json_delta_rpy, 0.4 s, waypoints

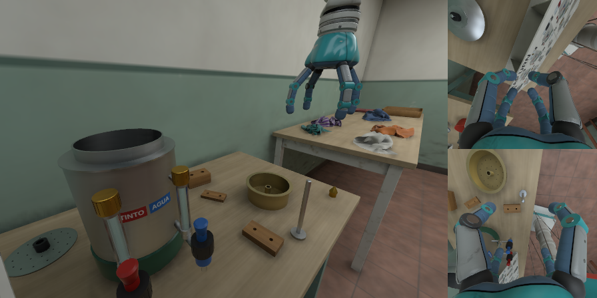R 354 -397 351, 0 1 -100, -86 51 0, 108, tips 0 -61 123, 60 0 123, 0 61 123, -61 0 123. L 352 350 333, 0 0 -100, -10 -100 0, 30, tips 0 22 123, 22 0 123, 0 -22 123, -22 0 123. Base. Camera 154 -48 394, 81 -48 -35, -51 -86 0

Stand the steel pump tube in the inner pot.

{"right": {"position": {"x": 2.2, "y": 1.7, "z": -0.3}, "rotation": {"roll": -0.1, "pitch": 0.2, "yaw": 0.0}, "thumb": {"thumb_x": 0.0, "thumb_y": -0.5, "thumb_z": 0.5}, "index": {"index_x": 0.3, "index_y": 0.0, "index_z": -0.1}, "middle": {"middle_x": 0.0, "middle_y": -0.1, "middle_z": 0.3}, "ring": {"ring_x": 0.3, "ring_y": 0.0, "ring_z": 0.3}}, "left": {"position": {"x": 1.1, "y": 1.5, "z": -0.8}, "rotation": {"roll": -0.1, "pitch": 0.3, "yaw": 0.0}, "thumb": {"thumb_x": 0.0, "thumb_y": 0.5, "thumb_z": -0.5}, "index": {"index_x": 0.1, "index_y": 0.0, "index_z": 0.0}, "ring": {"ring_x": 0.1, "ring_y": 0.0, "ring_z": 0.0}}, "base": {"forward": 27.4, "left": -2.3, "turn_left": 2.7}}
